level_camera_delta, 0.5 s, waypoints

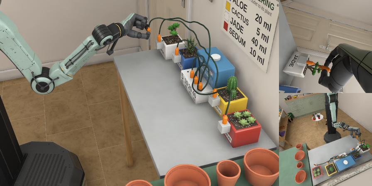R 15 743 1432, 94 33 11, -4 -22 98, 3, tips 25 38 129, 25 67 131, 8 55 75, -13 52 67. Camera 907, -3 61 79, 100 5 0

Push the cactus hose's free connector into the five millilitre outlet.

R572501378464512477497t500512495i502489493m500500500r500500500
